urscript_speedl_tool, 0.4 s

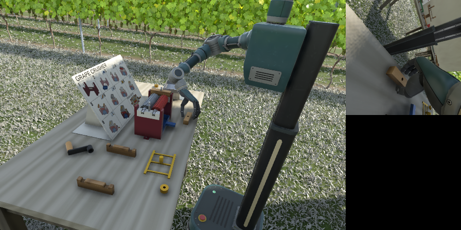R 127 520 949, -12 90 -42, 96 -1 -28, 44, tips 15 17 124, 21 76 126, 4 76 125, -13 77 122, -27 79 110. Base. Camera 1325, 4 48 88, 100 -8 0

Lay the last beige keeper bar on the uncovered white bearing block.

speedl(in_tool([0.003, 0.000, 0.009, 0.00, 0.00, 0.00]), a=5)
rq_move(137)
set_thumb([0.000, 0.000, 0.000])
set_index([0.000, 0.000, 0.000])
set_middle([0.000, 0.000, 0.000])
set_ring([0.000, 0.000, 0.000])
set_little([0.000, 0.000, 0.000])
set_base([0.000, 0.000, 0.000])
